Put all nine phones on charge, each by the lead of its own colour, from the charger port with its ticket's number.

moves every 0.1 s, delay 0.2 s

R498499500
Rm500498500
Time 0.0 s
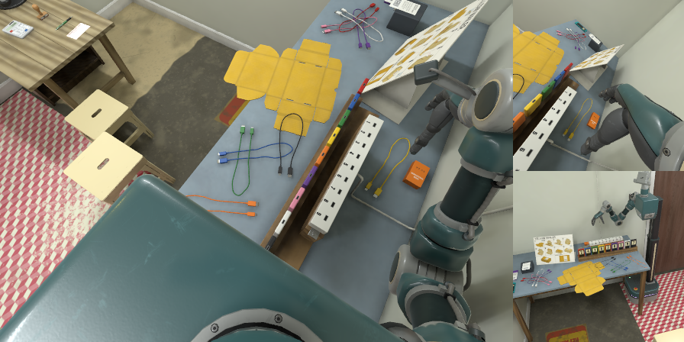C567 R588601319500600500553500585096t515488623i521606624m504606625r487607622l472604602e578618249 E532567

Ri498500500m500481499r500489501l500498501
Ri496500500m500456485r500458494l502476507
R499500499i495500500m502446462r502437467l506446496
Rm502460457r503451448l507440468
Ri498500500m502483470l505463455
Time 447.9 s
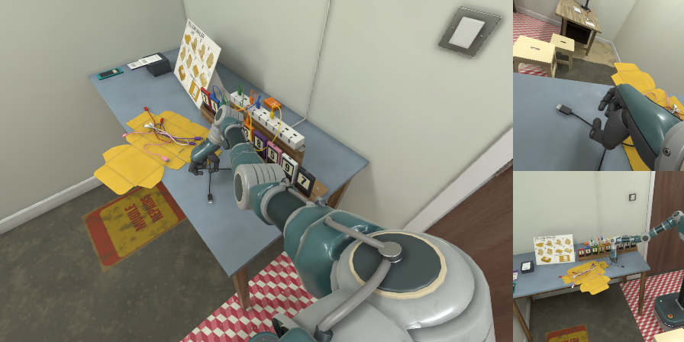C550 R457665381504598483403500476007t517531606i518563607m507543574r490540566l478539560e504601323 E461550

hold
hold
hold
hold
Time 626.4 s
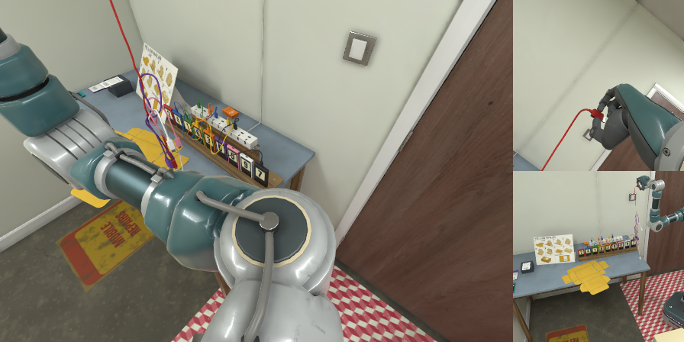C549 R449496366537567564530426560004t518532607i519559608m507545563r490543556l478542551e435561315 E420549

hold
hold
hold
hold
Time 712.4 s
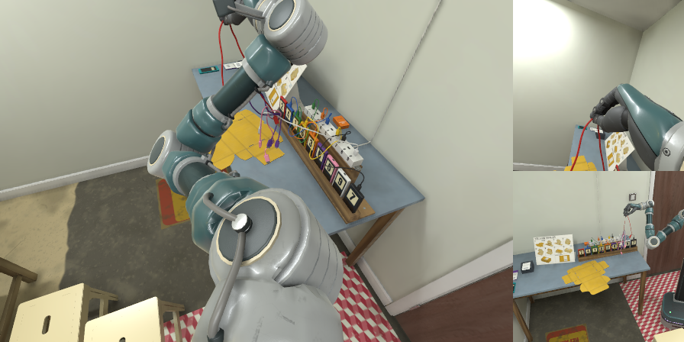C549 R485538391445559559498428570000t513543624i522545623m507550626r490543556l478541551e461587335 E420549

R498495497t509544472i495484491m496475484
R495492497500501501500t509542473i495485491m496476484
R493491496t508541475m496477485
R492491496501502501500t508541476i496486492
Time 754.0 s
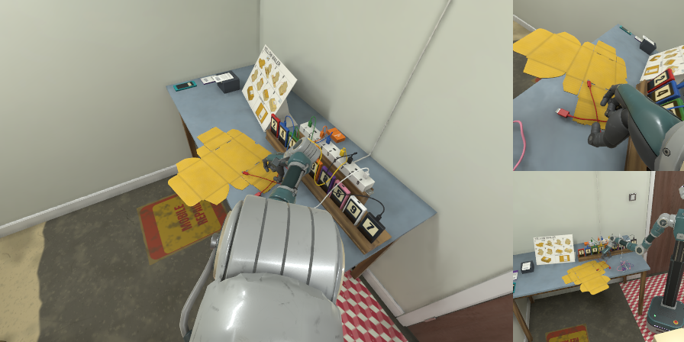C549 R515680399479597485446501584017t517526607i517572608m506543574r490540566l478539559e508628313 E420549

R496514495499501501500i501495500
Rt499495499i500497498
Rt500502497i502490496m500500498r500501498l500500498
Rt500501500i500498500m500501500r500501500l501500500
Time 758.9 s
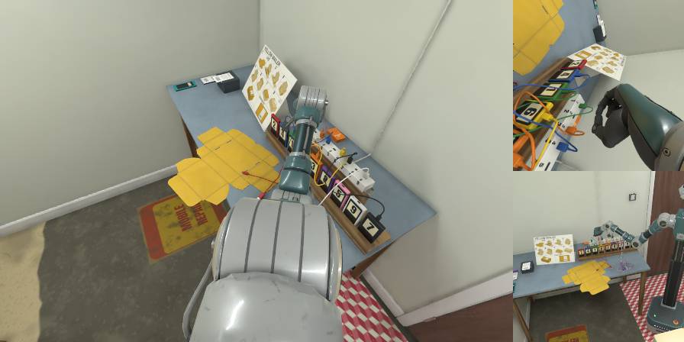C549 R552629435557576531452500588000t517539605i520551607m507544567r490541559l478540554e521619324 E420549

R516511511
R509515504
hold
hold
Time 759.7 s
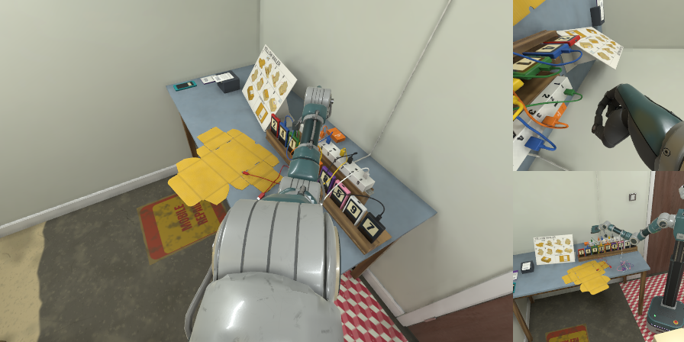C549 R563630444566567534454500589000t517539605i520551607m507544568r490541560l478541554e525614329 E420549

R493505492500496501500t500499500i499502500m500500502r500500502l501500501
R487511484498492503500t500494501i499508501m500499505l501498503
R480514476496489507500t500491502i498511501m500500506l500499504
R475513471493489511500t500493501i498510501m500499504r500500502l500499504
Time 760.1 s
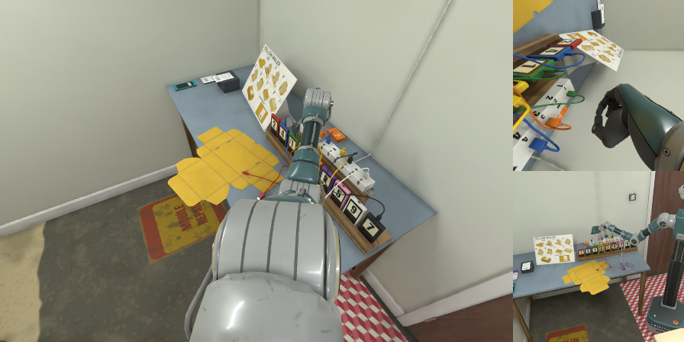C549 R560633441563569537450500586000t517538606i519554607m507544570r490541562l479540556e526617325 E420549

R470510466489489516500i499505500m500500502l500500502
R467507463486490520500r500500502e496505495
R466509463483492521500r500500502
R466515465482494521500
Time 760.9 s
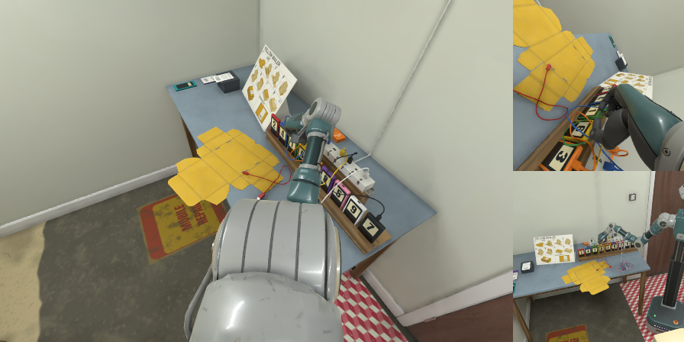C549 R534648414513598513431500572008t517531607i518563608m507543574r490541566l479539559e523624317 E420549

R473543472485498516500
R475543473485498515500e490502499
R477543475485498515500
R480541479486498515500
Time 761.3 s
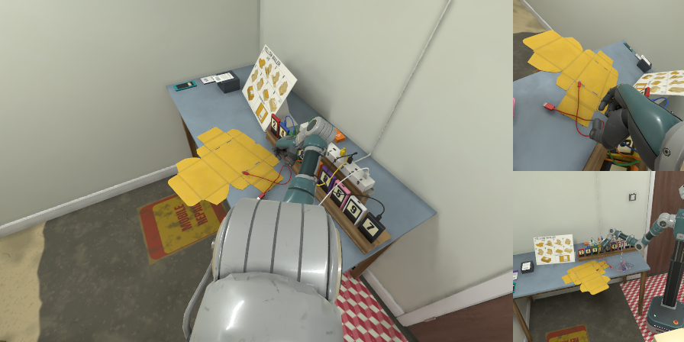C549 R522666401491599490429500570008t517531607i518563608m507543574r490540566l479539559e519626315 E420549

R484537484487499513500
R488533487489499511500
R492528490492500507500
R495523493496500503500
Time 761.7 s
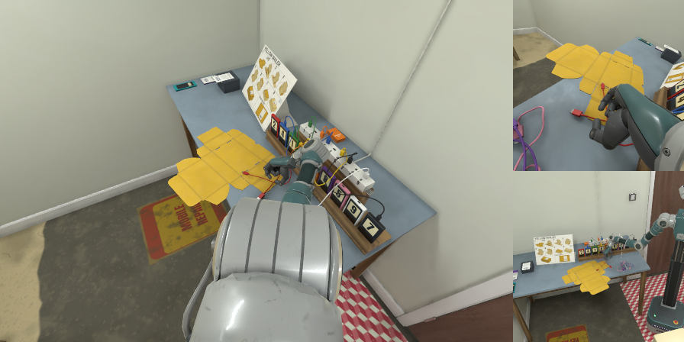C549 R515682393473592471427500568008t517531607i518563608m507543574r490540566l479539559e520624318 E420549

R497513496
hold
hold
hold
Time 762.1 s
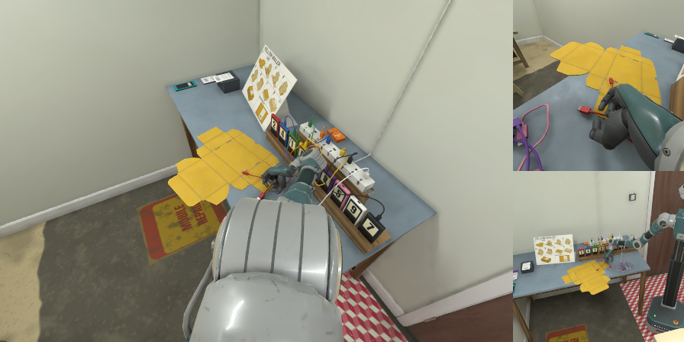C549 R513688392470590468427500568008t517531607i518563608m507543574r490540566l479539559e521623319 E420549

R498500499504501496500
R495501498508503492500
R491502497511505488500
R490503497513505486500e474519470
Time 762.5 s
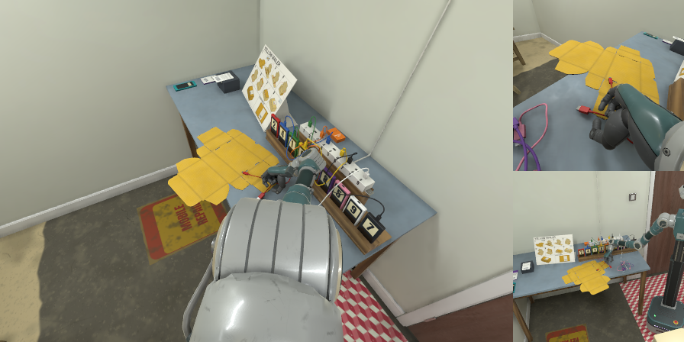C549 R513689392474593473428500570008t517531607i518563608m507543574r490540566l479539559e518626315 E420549

R490505497513505487500e475515473
R492507498511504489500
R495510499507502493500
R498511499503501497500
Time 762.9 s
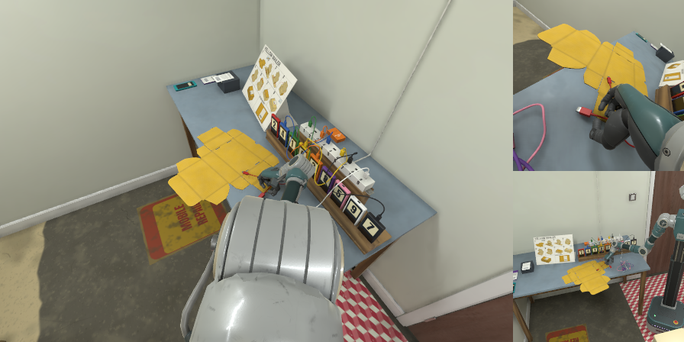C549 R510691392491599491433500575008t517531607i518563608m507543574r490540566l479539559e509633303 E420549

R500507499
Rt500503500i500498500
Rt500505500i500496500
Ri500496500
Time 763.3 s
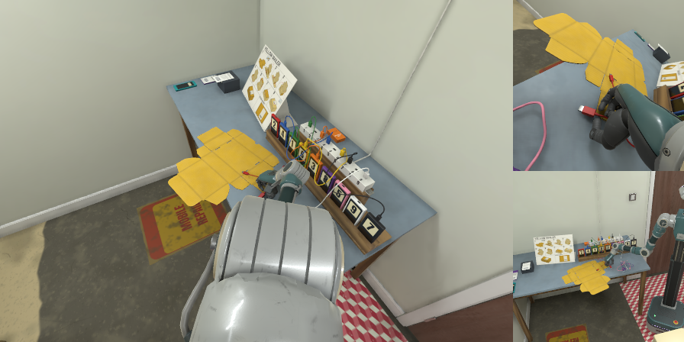C549 R509694392493600494434500575007t517531607i518563608m507543574r490540566l479539559e508634301 E420549

Ri500495500
R500500499i500495500
Rt500501500i500495500
Rt500502500i500495500
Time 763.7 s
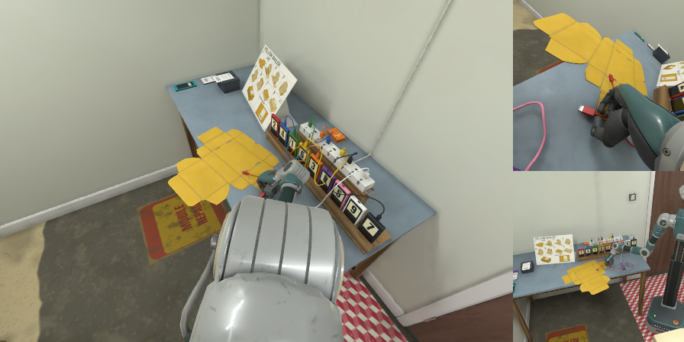C549 R509694392493600494434500575000t517536607i518557608m507543574r490540566l479539559e508634301 E420549

Rt500503500i500496500
Ri500496499
Rt500500499
Rt501504497i501494497m500500498r500500499l500500499
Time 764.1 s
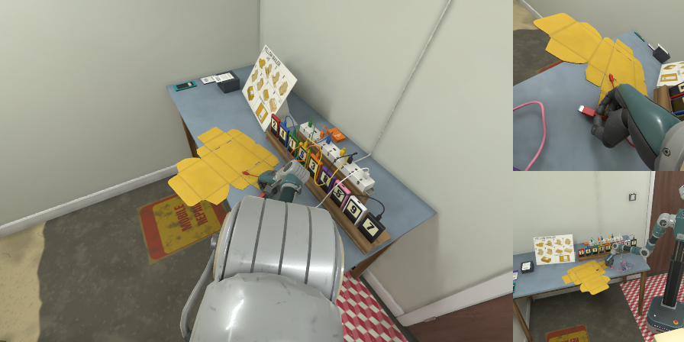C549 R509694392493600494434500575000t517537607i519553609m507543574r490540566l479539559e508634301 E420549

Rm500500497r500500497l500501498
Rm500500497
Rm500500497r500500497l501501498
Rr500501498
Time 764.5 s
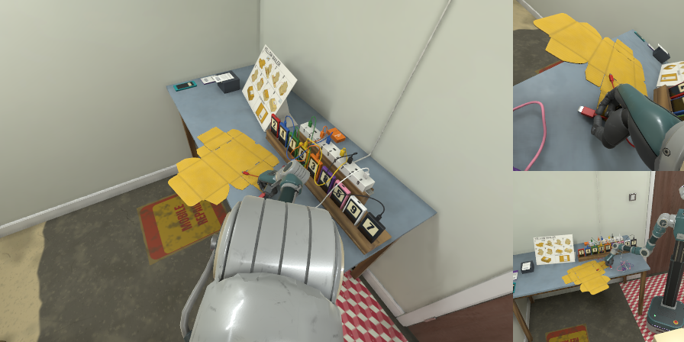C549 R509694392493600494434500575000t518537607i519552608m507543572r490540564l478540558e508634301 E420549

Rl500500498
hold
R500498499
R500493499
R500488499l500500501
R500483499t500505498i501495497
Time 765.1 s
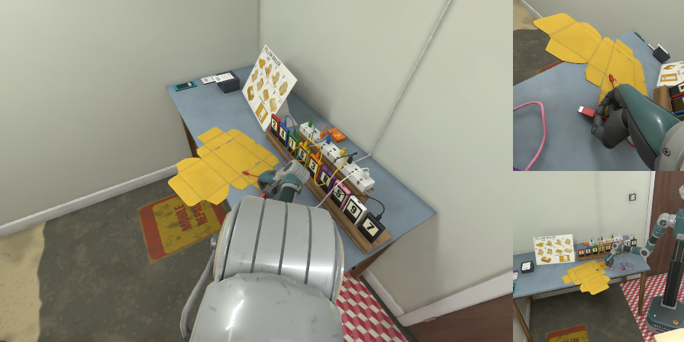C549 R509694392493600494434500575000t518537607i519552608m507543569r490541562l478540555e508634301 E420549

R500481499
R500487499
Rt500506497i501494497
R500499499
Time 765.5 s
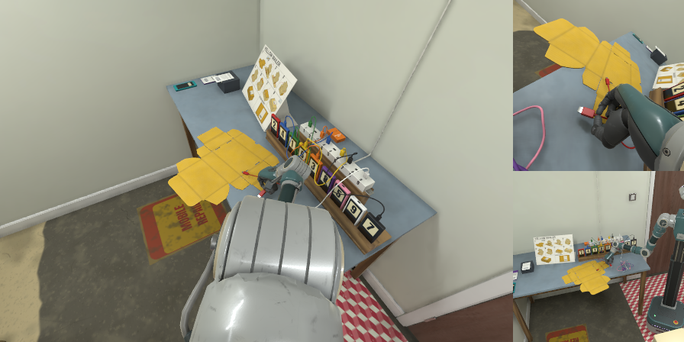C549 R510687392493600494434500575000t518537607i519552608m507543569r490541562l478540556e508634301 E420549

Rt501507496i502493495l501500499
R500497499
R500488499t501509495i501492494m500500499r499500499
R500477499i498492495m500501498l500500499
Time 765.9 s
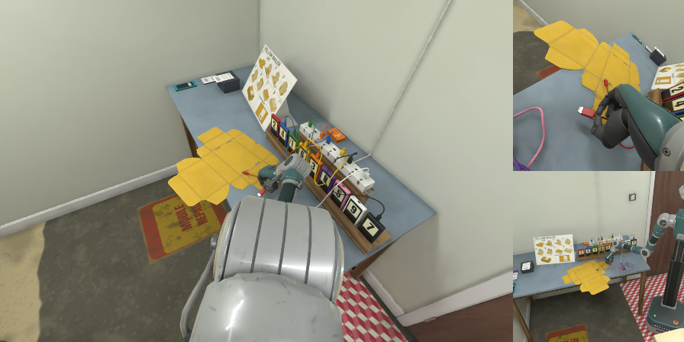C549 R510687392493600494434500575000t518537607i520552609m507543569r490541562l478540556e508634301 E420549

R502465501m500500497r500501498l500501498e498498506
R504457503501500499500t501506497i499495497m500500497r500501497e499497509
R508449508505500495500t501504498i498496498m500500499r500500499e502496510
R512445511508500490500m500500501l500499501e506496510
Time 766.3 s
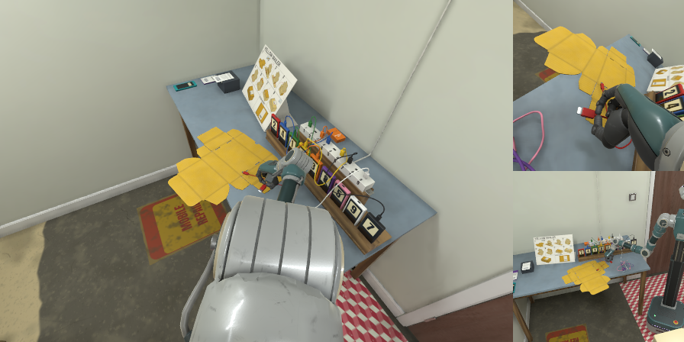C549 R510676393493600495434500575000t517537606i522551608m507544567r490542560l479541554e507634302 E420549

R518448517511500487500t501505497i501495497m500500502r500500502e510495512
R523455522512500485500t501506497r500500501e514494514
R529463528514501483500t501507497i501494496e516492515
R532470531515501482500i501493496
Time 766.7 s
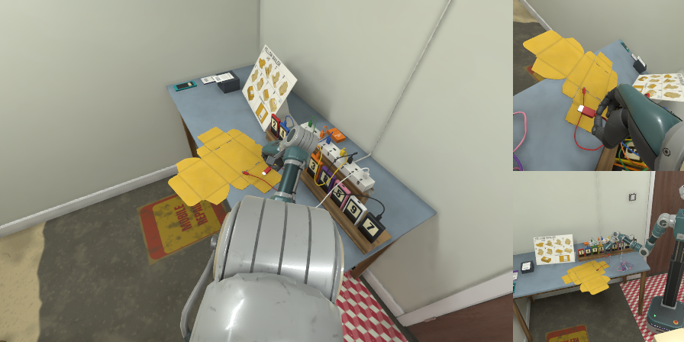C549 R517655399508599507434500575000t517537606i519551608m507544567r490541560l478540554e511632306 E420549

R534475532515501482500t502508496m500500499r500500499
R534477532515501482500i502492495l501501499
R534477532516501481500t502509495
R534477532517501480500t502510495i502491494
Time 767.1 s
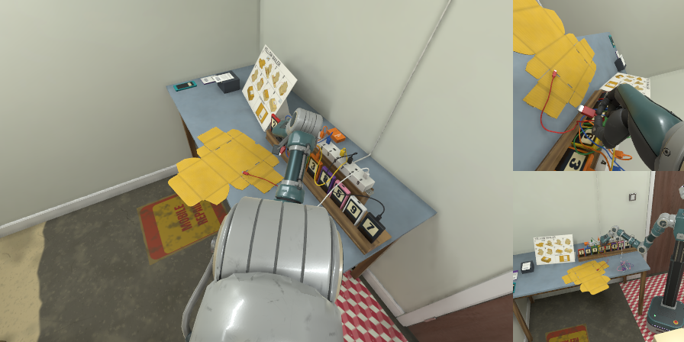C549 R531643413532591527435500576000t517537606i519551608m507544567r490541560l478540555e518629311 E420549

R534478532516502480500e512492510
R534479532515502481500t502511494i502490493e511491512
R533480531514503482500i502489493e510489514
R531482530512503484500t502512493i502489492m500501499e510488515
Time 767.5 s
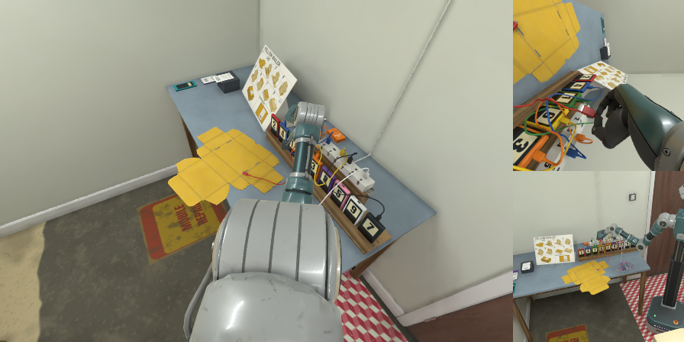C549 R546633428555570544437500578000t517537606i519551608m507544567r490541559l479541554e523625315 E420549

R528489526509503488500e508487517
R524497522506503492500t502513492i502488491r500501499l500500499
R517508515504503496500
R510514508t502515492i502487491m500500499r500501498
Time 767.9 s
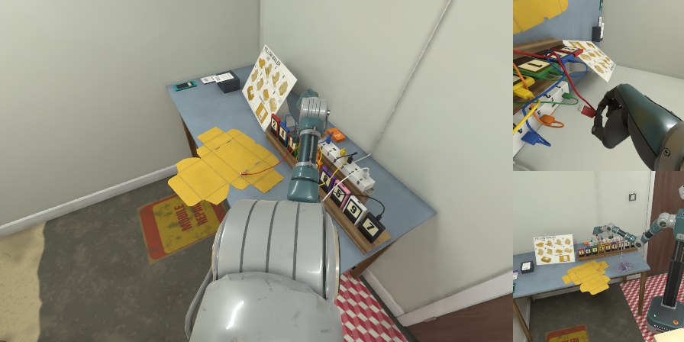C549 R559626441570551551441501580000t517537606i520551608m507545566r490542559l479541554e527620320 E420549

R504512502t503515491i503486490
Rt502513492i502488491m500500498l500501499
Rt502509495i502491494m500500498r499501498l500501498
Ri502492495
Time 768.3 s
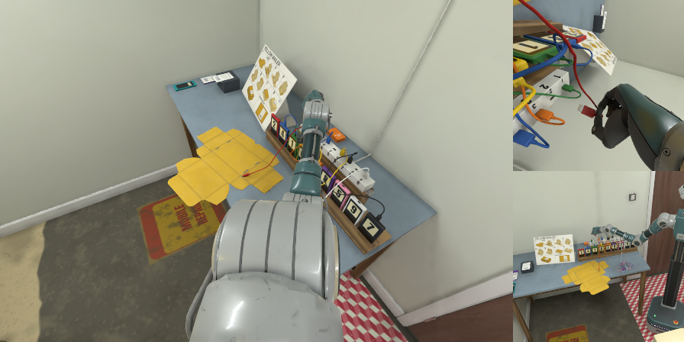C549 R563630445572548551442500582000t517538606i519551608m507545565r490543558l478541553e527619321 E420549

hold
hold
R499500498
hold
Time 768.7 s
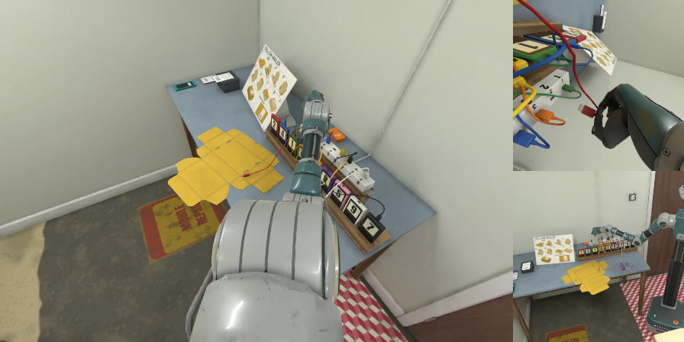C549 R563630445572548551442500582000t517537606i519551608m507545563r489543556l478542551e527620322 E420549

hold
hold
R499499499
R499501499502502497500
R498504500505506493500
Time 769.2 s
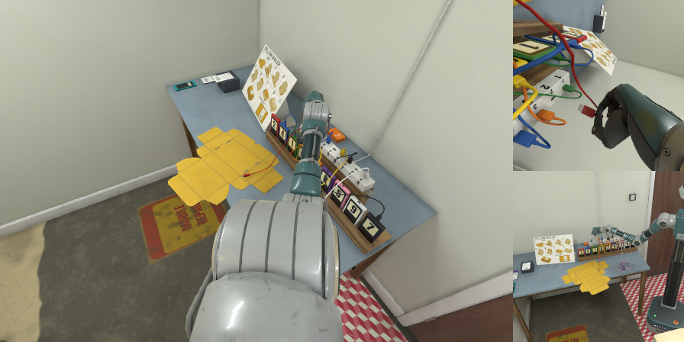C549 R563630445572548551442500582000t517537606i519551608m507545563r489543556l478542551e527620321 E420549

R497509500507510489500
R497510501509512486500i502491494e443499512
R497513501509512485500t502510495e431489520
R497519500508509488500t502512494i502489493e435476527
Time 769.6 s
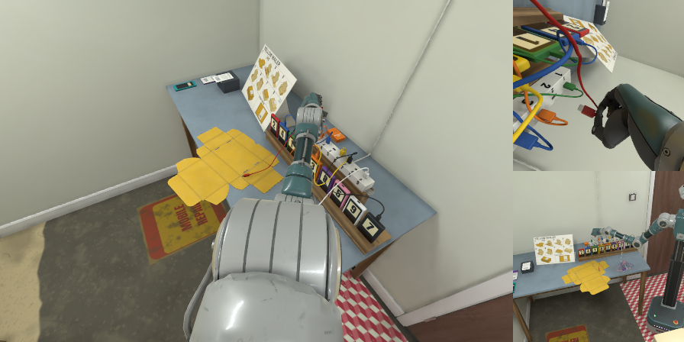C549 R563632445579539547449499586000t517537606i519551608m507545563r489543556l478542551e519621322 E420549

R495524499505506491500t503513492i503488491
R496522498t502512493i502489492m500501499
R498517498t502513492i502488491
R502508497t502511494i502490493
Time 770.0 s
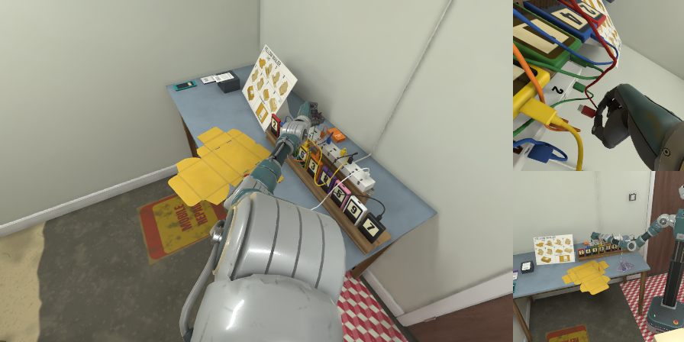C549 R563641445590519539461497592000t517538606i519551608m507545563r489543556l478542551e493613331 E420549

Rt501509496i501492495
hold
hold
hold
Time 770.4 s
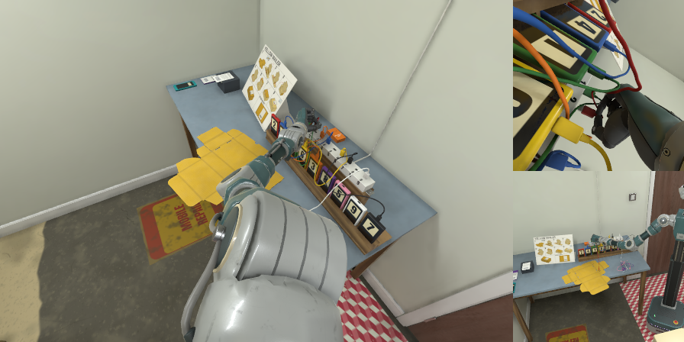C549 R562644445590518539461497592000t517537607i520551608m507546562r489543556l478542551e493612332 E420549

hold
R501498497
R502497497
hold
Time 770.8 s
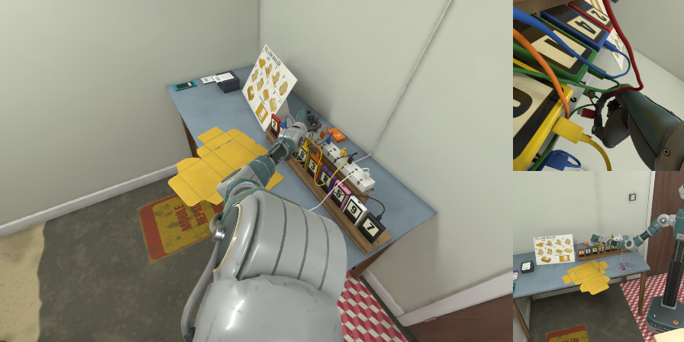C549 R562644445590518539461497592000t517538607i522551608m507546562r489543556l478542551e493612332 E420549

hold
R500499497501500500500
R501498497505502501500e496487511
R502497498510504502500
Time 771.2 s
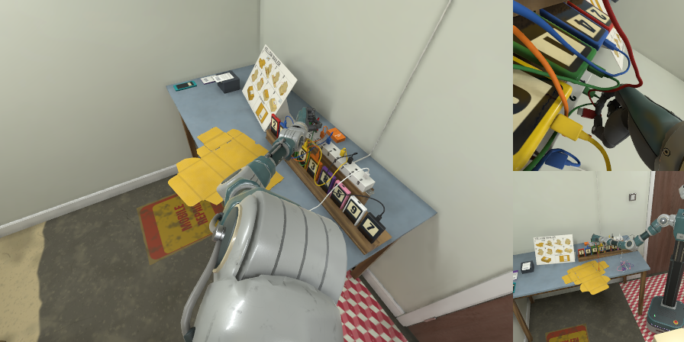C549 R563644445590518539461497592000t517538607i522551608m507546562r489543556l478542551e493612332 E420549

R502496499513505503500t502510494i499491494
R502497498513506503500t502509495
R502498497511505502500
R502498497509504501500e512498505
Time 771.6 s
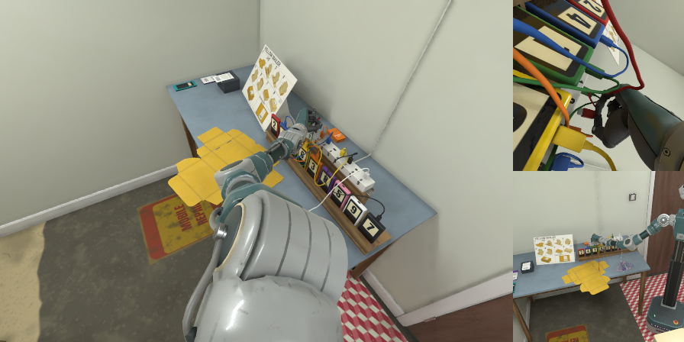C549 R563643445592516536467483593000t516538607i521551608m507546562r489543556l478542551e492606337 E420549

R501499497
R501499497
hold
hold
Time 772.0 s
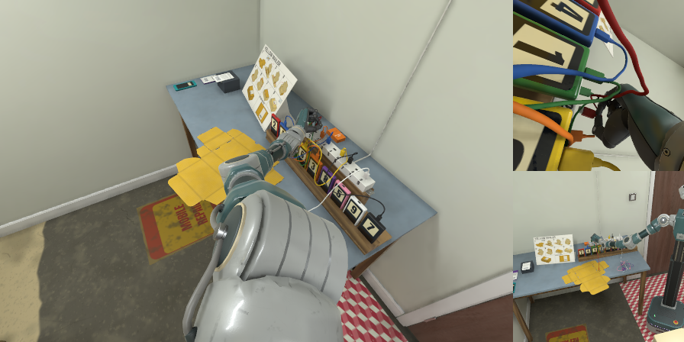C549 R564643445593514533471473592000t516538607i520551608m507546562r489543556l478542551e493605338 E420549

hold
hold
R500499498
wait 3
R499498497497498497500
R498498497494497494500e503507494
R498498497494497495500
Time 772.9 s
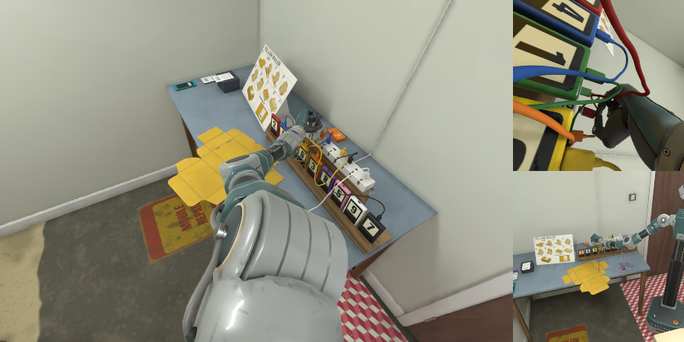C549 R564643445593513534470475592000t516538607i520551608m507546562r489543556l478542551e493606337 E420549

hold
hold
hold
R500501498500497500500
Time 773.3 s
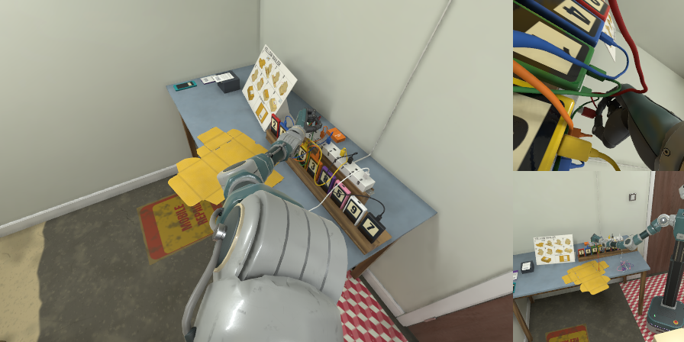C549 R563643445593511536466481592000t516538607i520551608m507546562r489543556l478542551e493608335 E420549

R500502498500494500500
R500503497500493500500
R500502497500494500500
R500503498500496500500
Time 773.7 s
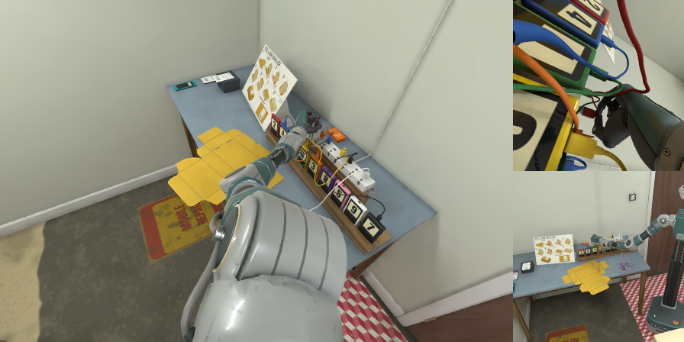C549 R563644445590511542461482590000t516538607i520551608m507546562r489543556l478542551e495612332 E420549

R500503498
R500503498
R500503498500500501500
R499504498498500505500
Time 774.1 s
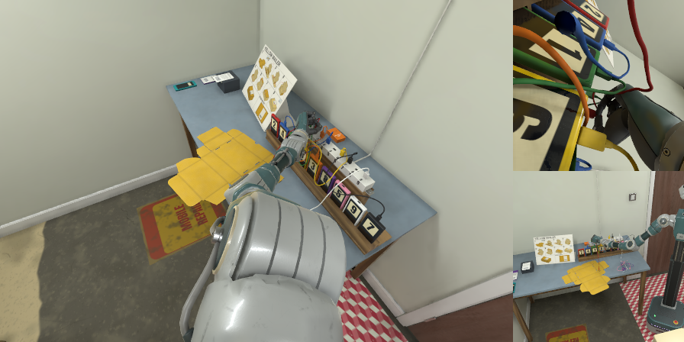C549 R563645445589511545457481589000t516538607i520551608m507546562r489543556l478542551e498614331 E420549

R498504497496500509500
R497503497495500511500t503511493i502489492
R498503497495500510500t503513492i502488491
R499503498496499507500t504515491i503486490
